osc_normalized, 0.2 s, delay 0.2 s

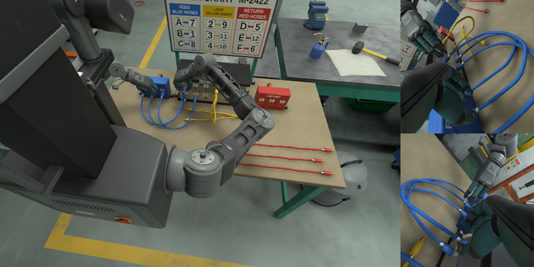R 594 -77 961, 26 4 -96, -2 100 3, 28, tips 15 25 124, 24 69 125, 7 69 125, -10 40 66. L 582 119 914, 31 -1 -95, -5 100 -3, 28, tips 15 -25 124, 24 -68 125, 6 -69 125, -10 -40 68. Base. Camera -167 -276 1652, 57 9 -82, 14 -99 0

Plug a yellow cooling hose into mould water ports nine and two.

[-0.044, -0.024, 0.001, 0.014, 0.031, -0.212, 0.41, 0.000, 0.000, 0.000, 0.000, 0.000, 0.000, 0.000, 0.000, 0.000, 0.000, 0.000, 0.000, -0.117, -0.005, 0.053, -0.037, 0.026, 0.328, 0.41, 0.000, 0.000, 0.000, 0.000, 0.000, 0.000, 0.000, 0.000, 0.000, 0.000, 0.000, 0.000, 0.000, 0.000, 0.000]
